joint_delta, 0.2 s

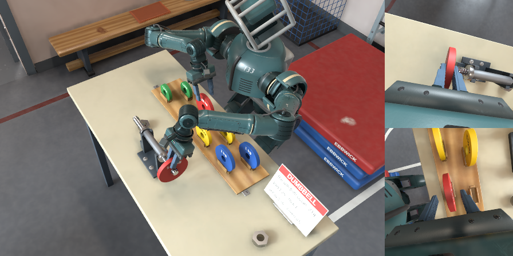R joints 99 24 -66 120 -72 90 10, 302 11 134, 0 33 -94, 100 1 0, 54. L joints 121 37 -109 75 -78 81 36, 598 241 153, 34 0 -94, 0 -100 0, 16. Torso joints 250. Base. Camera 937 890 1199, -35 -54 -76, -84 54 0

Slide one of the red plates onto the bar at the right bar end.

R485494483512474484508490 L500469508504501502536484 B500500500
